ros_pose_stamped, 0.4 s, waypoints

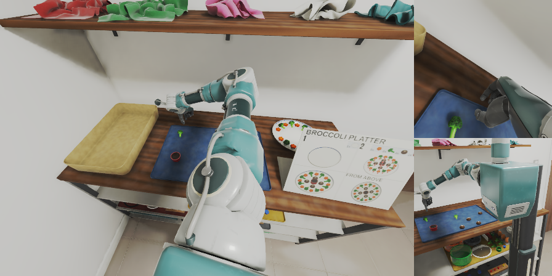R 359 -676 82, -1 0 -100, -3 -100 0, 12, tips 15 28 124, 15 66 125, 6 44 74, -10 40 66, -21 39 60. Base. Head -76 48. Camera 70 -84 641, 16 -65 -75, -97 -24 0
pose: {position: {x: 0.3590, y: -0.6762, z: 0.0824}, orientation: {x: 1.000, y: -0.013, z: -0.003, w: 0.001}}
gripper: {position: 0.0117}
thumb: {thumb_x: 0.0152, thumb_y: 0.0280, thumb_z: 0.1242}
index: {index_x: 0.0153, index_y: 0.0657, index_z: 0.1252}
middle: {middle_x: 0.0064, middle_y: 0.0437, middle_z: 0.0744}
ring: {ring_x: -0.0101, ring_y: 0.0399, ring_z: 0.0662}
little: {little_x: -0.0215, little_y: 0.0393, little_z: 0.0599}
base: {forward: 0.0000, left: 0.0000, turn_left: 0.000}
head: {pan: -1.326, tilt: 0.837}

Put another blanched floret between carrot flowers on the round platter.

pose: {position: {x: 0.3731, y: -0.6465, z: 0.0799}, orientation: {x: 0.954, y: -0.299, z: -0.002, w: 0.001}}
gripper: {position: 0.0116}
thumb: {thumb_x: 0.0153, thumb_y: 0.0276, thumb_z: 0.1241}
index: {index_x: 0.0151, index_y: 0.0653, index_z: 0.1251}
middle: {middle_x: 0.0063, middle_y: 0.0430, middle_z: 0.0740}
ring: {ring_x: -0.0101, ring_y: 0.0398, ring_z: 0.0661}
little: {little_x: -0.0213, little_y: 0.0393, little_z: 0.0600}
